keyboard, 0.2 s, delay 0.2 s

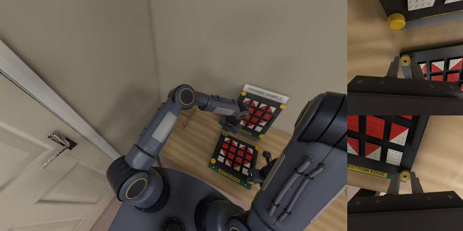R 390 681 102, 0 100 -1, 99 0 -17, 24. L 318 682 376, 0 100 0, 71 0 -70, 26. Base. Camera 1546, 0 80 60, 100 0 0

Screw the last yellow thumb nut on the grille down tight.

R> z15 L> z12
